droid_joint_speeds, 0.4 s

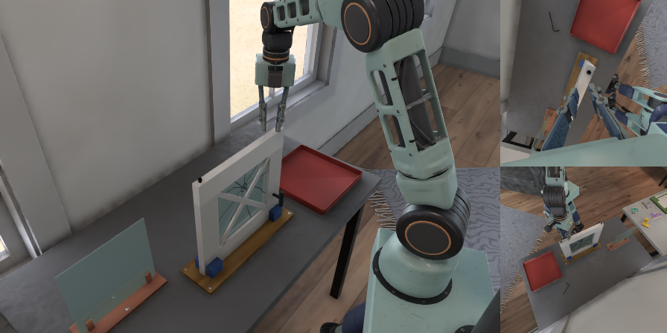R joints 13 24 -35 93 15 67 23, 412 -315 375, 1 0 -100, -96 -27 0, 26. Torso joints 383. Base. Camera 191 581 934, 23 -76 -61, -95 -31 2

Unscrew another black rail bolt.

[0.14, 0.12, -0.08, -0.12, 0.09, 0.06, 0.17, 0.81, 0.000, 0.000, 0.000, 0.000]
